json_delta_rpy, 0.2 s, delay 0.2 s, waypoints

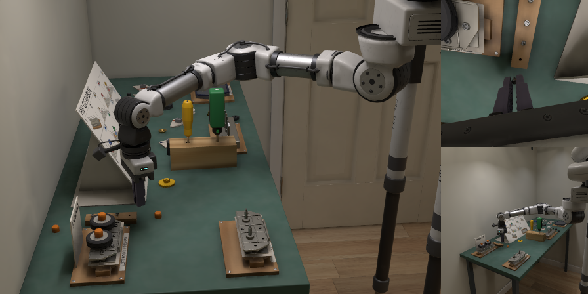R 816 21 63, 0 0 -100, 36 -93 0, 8. Base. Camera 713 1332 781, -7 -91 -41, -100 8 -1

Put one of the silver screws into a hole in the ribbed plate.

{"arm": {"position": {"x": -94.4, "y": 24.8, "z": 37.2}, "rotation": {"roll": 0.0, "pitch": 0.3, "yaw": 10.8}, "grip": 0.00}, "base": {"forward": 0.3, "left": -0.4, "turn_left": 0.0}}
